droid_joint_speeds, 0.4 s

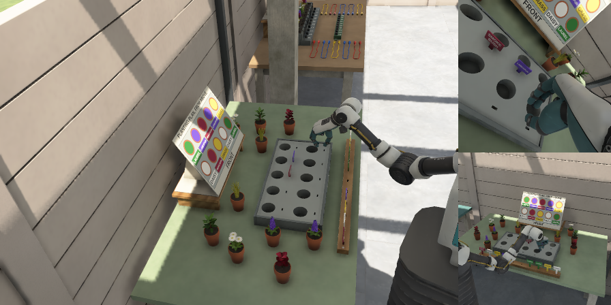R joints 45 18 83 24 -88 -23, 624 -343 74, 5 -12 -99, 94 34 1, 17, tips 15 31 124, 23 63 126, 6 63 125, -10 41 65, -21 39 59. Torso joints 342. Base. Camera 49 994 1161, 50 -61 -61, -81 -57 -9

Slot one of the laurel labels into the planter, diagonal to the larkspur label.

[-0.52, 0.52, 0.68, 0.33, -0.08, 0.15, 0.83, 0.000, 0.000, 0.000, 0.000, 0.000, 0.000, 0.000, 0.000, 0.000, 0.000, -0.003, 0.002, 0.000, 0.000, 0.003, 0.000, 0.000, 0.000, 0.000]
